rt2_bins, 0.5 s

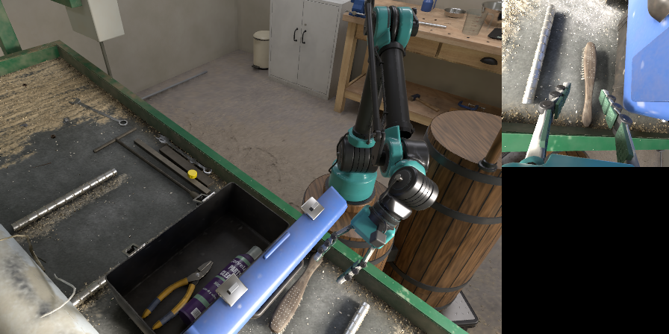R 439 451 1000, 60 15 -78, 64 -68 36, 59. Camera 663 926 1707, -5 -77 -64, -100 8 -1

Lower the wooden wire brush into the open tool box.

0 169 132 82 128 128 130 131
